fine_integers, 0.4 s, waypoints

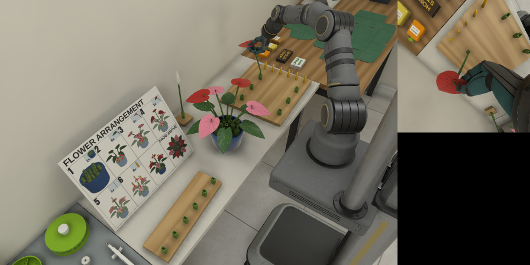R 559 -336 193, 91 3 -42, -42 6 -91, 0, tips 12 34 104, 17 45 104, 3 45 104. Base. Camera -40 738 980, 45 -51 -74, -79 -60 -7
55925,-33606,19319,-14783,15357,-9135,0,1245,3429,10445,1692,4453,10420,331,4470,10446,0,0,0

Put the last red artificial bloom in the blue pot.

55975,-33703,21267,-14759,15204,-9149,62,1304,4317,10144,1672,4035,10263,339,4258,10401,-2,3,0
